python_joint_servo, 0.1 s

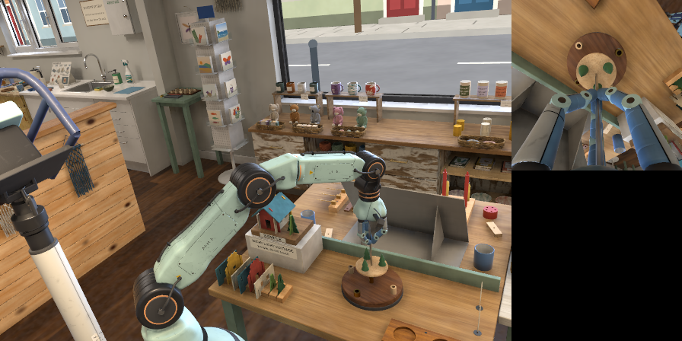R joints 126 53 56 6 76 -137, -389 -536 201, 0 0 -100, 99 16 0, 0, tips 0 -7 146, 7 4 146, -8 4 146. Torso joints 282. Base. Camera -784 503 987, 55 -72 -42, -83 -55 -14
arm.servo_j([2.194, 0.918, 0.971, 0.108, 1.333, -2.388])
arm.gripper.move(0.000)
arm.move_thumb(0.000, -0.007, 0.146)
arm.move_index(0.007, 0.004, 0.146)
arm.move_middle(-0.008, 0.004, 0.146)
torso.move(0.282)
base.move(0.000, 0.000, 0.000)

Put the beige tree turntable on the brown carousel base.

arm.servo_j([2.194, 0.917, 0.971, 0.108, 1.333, -2.388])
arm.move_thumb(-0.001, 0.003, 0.140)
arm.move_index(-0.009, -0.003, 0.136)
arm.move_middle(0.008, -0.004, 0.135)
